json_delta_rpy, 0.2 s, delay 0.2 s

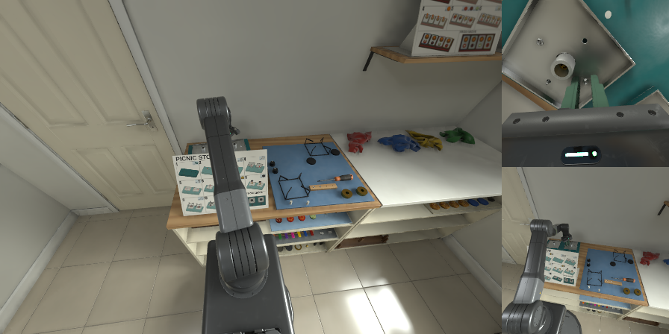R 773 46 71, 0 0 -100, -81 59 0, 17. Base. Head -6 46. Camera -86 -8 759, 69 -8 -72, -11 -99 0

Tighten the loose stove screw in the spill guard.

{"arm": {"position": {"x": -0.1, "y": 0.4, "z": 0.4}, "rotation": {"roll": -0.1, "pitch": 0.1, "yaw": 25.4}}}
